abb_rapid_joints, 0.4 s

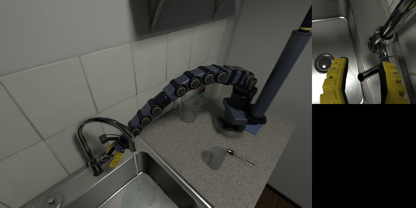R joints -32 24 5 13 2 5 -8, 607 301 119, 58 30 -75, 47 -88 1, 43. Camera 403 641 683, 4 -78 -63, -100 -5 0
MoveAbsJ [-32.1,24.4,4.7,12.7,2.2,5.0,-8.0], vmax, fine, tool0;
g_MoveTo 43.3;

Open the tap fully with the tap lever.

MoveAbsJ [-31.9,24.7,4.3,12.6,4.5,5.2,-9.2], vmax, fine, tool0;
g_MoveTo 38.3;
